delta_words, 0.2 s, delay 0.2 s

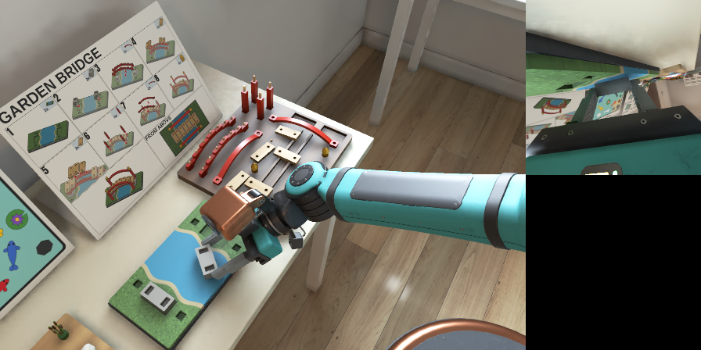R -94 744 394, -81 51 -30, 34 0 -94, 58. Camera 786, -1 79 62, 100 1 0

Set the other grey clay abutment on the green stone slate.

R down 1 away 1 open 14
